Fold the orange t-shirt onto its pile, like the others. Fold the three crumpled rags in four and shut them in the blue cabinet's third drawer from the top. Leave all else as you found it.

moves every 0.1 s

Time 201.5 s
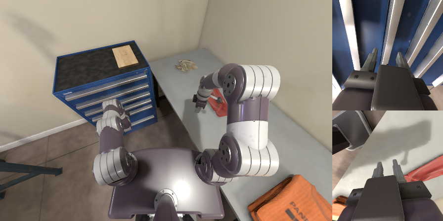C557 R551652349500600500520500598030e549548298 L402705389458514590506599487055e427628335 E500557

L499499503501500501500
L497500506502500501500
L496502510503500501500
L494502513503500501500
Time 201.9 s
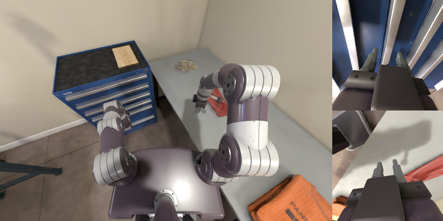C557 R551652349500600500520500598030e549548298 L401705392458511590505599490055e427630335 E500557

L493502515503500502500
L493501515503500502500
L493501515503500501500
L493500515
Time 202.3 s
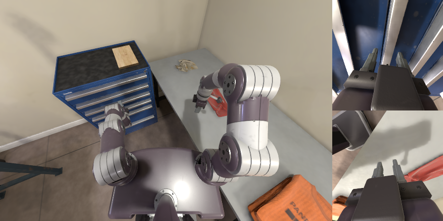C557 R551652349500600500520500598030e549548298 L397707399458506591502600495055e427636333 E500557

L495500511
L497499508500500500500
L498498504
hold
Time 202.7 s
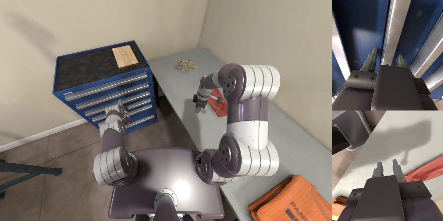C557 R551652349500600500520500598030e549548298 L396707403458505591502600495055e427637332 E500557

hold
L501499499500500500460
L501499499500500500460
L500499499501500500460
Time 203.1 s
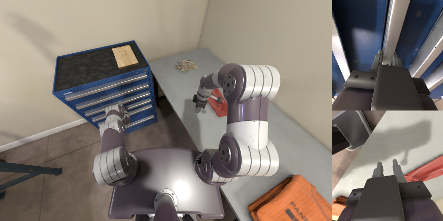C557 R551652349500600500520500598030e549548298 L396707403458506591502600495028e427637332 E500557

L500498499501500500490
L500498499501500500490
L500498500501500500490
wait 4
L501498498
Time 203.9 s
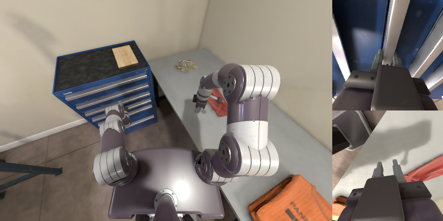C557 R551652349500600500520500598030e549548298 L396707403458506591502600495028e427637332 E500557

L501498496
L502499495501500500475
L502499494
L503499492
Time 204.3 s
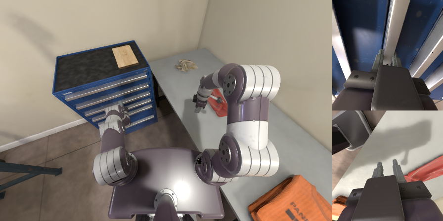C558 R551652349501600500520500598030e549548297 L396707402458504591502600497025e427638332 E500557

L504499491
hold
hold
L504499491
L505499489
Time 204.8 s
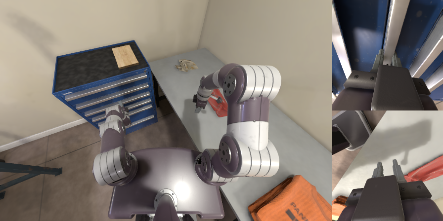C558 R551652348501600500520500598030e550548296 L397707401458503591501600497024e427638331 E500557

L505499488
L505499487
hold
L503499493
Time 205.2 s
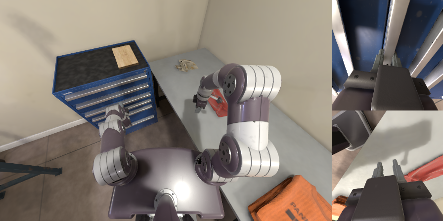C558 R551652348500600500520500598030e549548297 L398707399458503591501600497024e427638331 E500557

hold
hold
L503499491
L506499486
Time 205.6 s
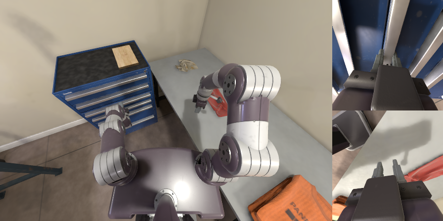C558 R551652349501600500520500598030e549548297 L398707398458503591501600498024e427637332 E500557

L509499480
L510499478
L510500477498500499500
L511500476
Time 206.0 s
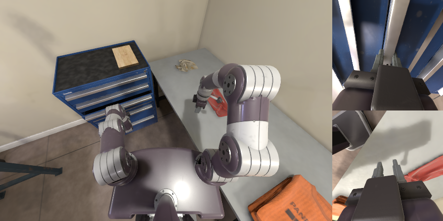C558 R551652349500600500520500598030e549548297 L402707390458503591501600498024e428636332 E500557

L511500475
L512500474
L512500474
L512500474
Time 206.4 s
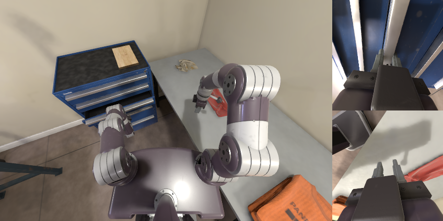C558 R551652349500600500520500598030e549548297 L406707381458502591501600498024e429636332 E500557

L511500475498500499500
L511501475
L512501475
L512501474498500499500
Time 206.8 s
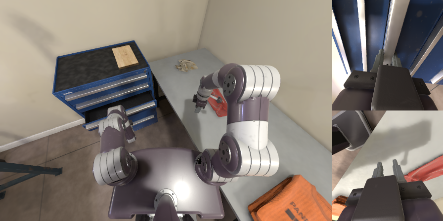C557 R551652349500600500520500598030e549548298 L410706371458502591501600498024e430638331 E500557

L512501474
L512502475498500499500
L512502475
L512502474498500499500
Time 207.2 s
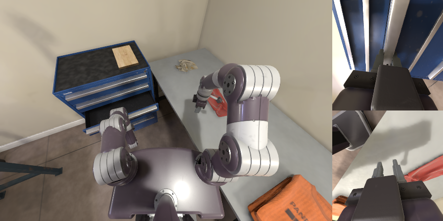C557 R551652349500600500520500598030e549548298 L415706361458501591501600499024e433641330 E500557

L513502474
L512502474498500499500
L512502475
L512502476
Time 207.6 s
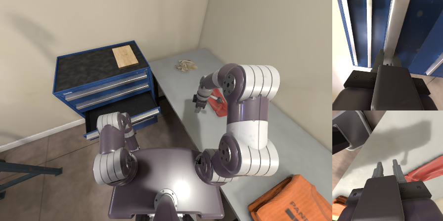C557 R551652349500600500520500598030e549548298 L420706351458501591500600499024e439642320 E500557

L510502481
L507502486
L504502492
hold
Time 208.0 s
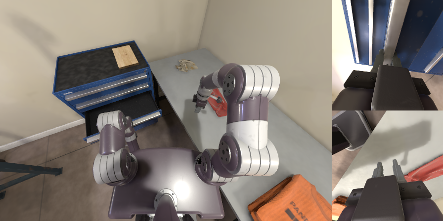C557 R551652349500600500520500598030e549548298 L423706344458501591500600499024e442642315 E500557

hold
L502502498498501499526
hold
L501499500
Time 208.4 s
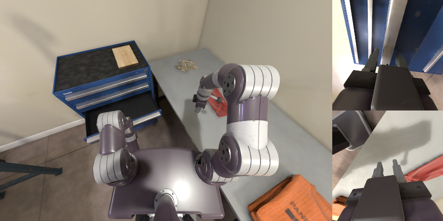C557 R551652349500600500520500598030e549548298 L423707343458502591501600498050e442642315 E500557

hold
L500499499
L502499494
L505498489
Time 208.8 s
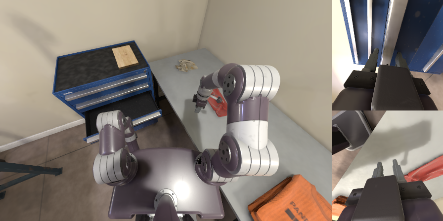C557 R551652349500600500520500598030e549548298 L423707343458503591501600497050e442641314 E500557

L508498484
L509498482
L507498484
L505497488
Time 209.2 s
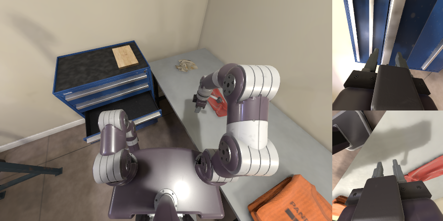C557 R551652349500600500520500598030e549548298 L426706337459503591501600497050e447641309 E500557

Re500501500 L503498493e508497488
hold
hold
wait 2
L500498499
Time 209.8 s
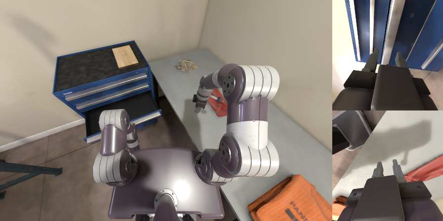C557 R551652349500600500520500598030e549548298 L427706335458503591501600497050e449640306 E500557

R500500499 L500496499
L500493499
Re500492508 L500490500e501492500
L500488500e502490500
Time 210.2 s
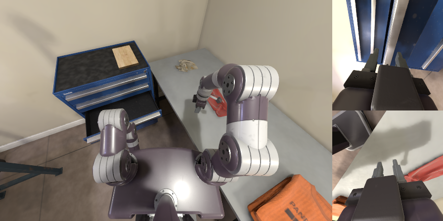C557 R551653349500600500520500598030e549548299 L427704335458503591501600497050e449639306 E500557

Re500490510 L500487500e501488499
Re500493509 L500485499e501486499
Re500491509 L500482499e501483499
Re500491510 L500481499e501482500
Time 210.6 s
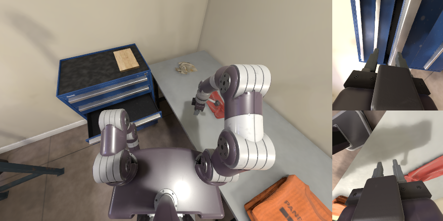C557 R551659349500600499520500598030e549550303 L427705335458503591501600497050e449638306 E500557

Re500491511 L500480499e500481500
Re500491512 L500478499e500479500
Re500491511 L500477499e501479500
Re500492510 L500477499e501479501
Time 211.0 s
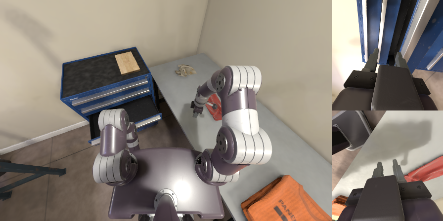C557 R551667349500600499520501598030e549555308 L427704335458503591501600497050e449637306 E500557

Re500493510 L500477499e501479501
Re500493510 L500477500e500479500
R500499498e500493510 L500480499e500481500
Re500493509 L500481499e500482500
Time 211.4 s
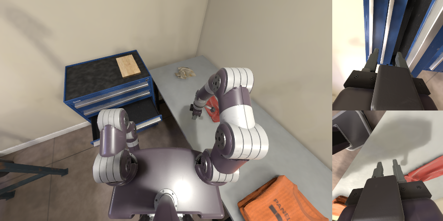C557 R551676349500600499521500598030e549560312 L427703335458503591501600497050e449637306 E500557

Re500494509 L500482499e501483500
Re501494509 L500482500e501483500
Re501495508 L500484500e501485499
Re501496507 L500485499e501486499
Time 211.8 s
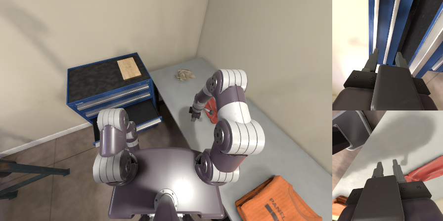C557 R551683349500600499521500598030e550565316 L427702335458503591501600497050e449637306 E500557

Re500496506 L500486499e501487500
R500498499e500496505 L500487499e500488500
Re500497504 L500489499e500490500
Re500497504 L499490499e500492500
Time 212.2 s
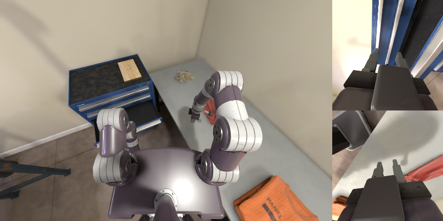C557 R551687349501600500521500598030e550567318 L427702335458503591501600497050e449636306 E500557

Re500497504 L500491499e501492500
Re500497503 L500492499e501493500
R500499499e500498503 L500493499e501495500
Re500498502 Le500496500
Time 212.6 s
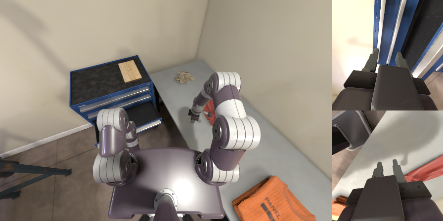C557 R551690349501600500521500598030e550570320 L427702335458503591501600497050e449636306 E500557

hold
hold
Re500499500 Le500500500
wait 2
E505498
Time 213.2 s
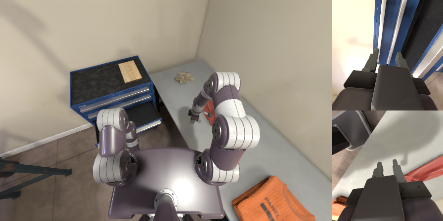C557 R551691349501600500521500598030e550570320 L427702335458503591501600497050e449636306 E500557

E523494
E550486
E582478
E612470
